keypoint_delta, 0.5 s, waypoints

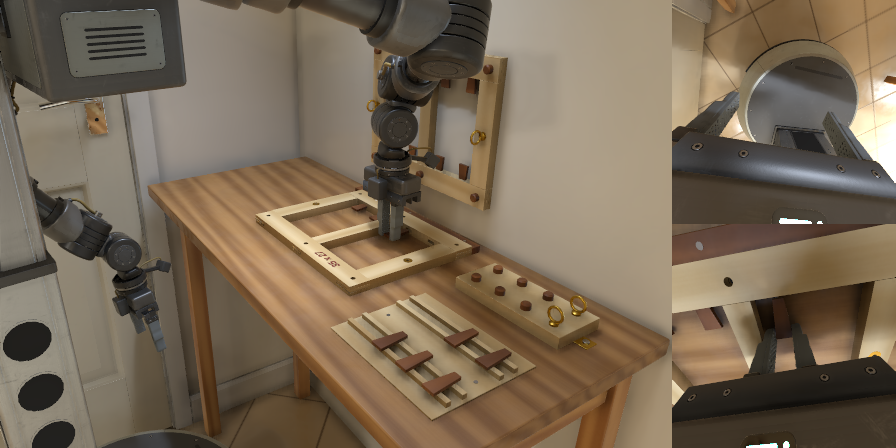R 103 452 984, 0 100 0, 60 0 -80, 21. L -413 730 1036, 18 98 -4, 63 -15 -77, 110. Base. Camera 1270, 0 41 91, 100 0 0

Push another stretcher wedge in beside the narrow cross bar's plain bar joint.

R519499512502501496497501503 B500500500
